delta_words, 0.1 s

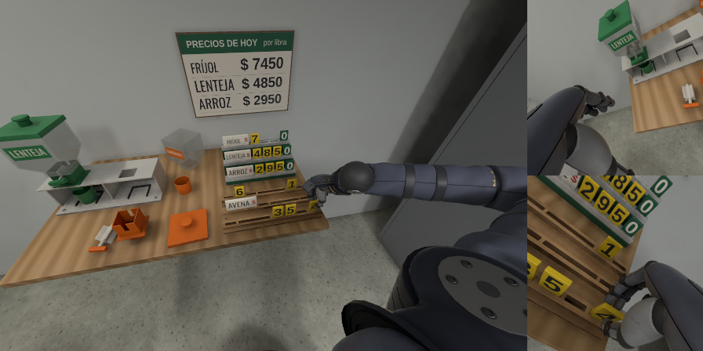R 169 483 426, 0 100 0, -20 0 98, 17, tips 15 31 125, 24 62 126, 7 63 126, -10 40 66, -22 39 60. L -533 199 119, 0 100 0, 51 0 -86, 96, tips 15 12 123, 21 -106 124, 4 -106 125, -13 -107 122, -28 -104 102. Base. Head -31 41. Camera 1345, 0 65 76, 100 0 0

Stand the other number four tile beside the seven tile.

R right 0 close 9t500506500i500494500m500494500r500500500l500500499 L right 0 B500500500
